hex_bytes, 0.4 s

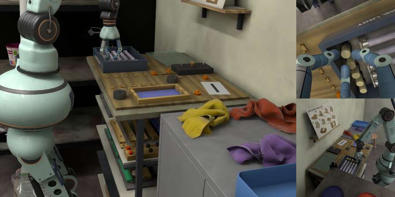R -171 412 1572, 1 100 -1, 57 0 82, 26, tips 0 -21 146, 18 10 146, -19 11 147. Base. Camera 495, 1 37 93, 100 -3 0

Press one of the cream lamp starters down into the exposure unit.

7FF7FD7F68057E57FECE4800800800800800800800800800800800800
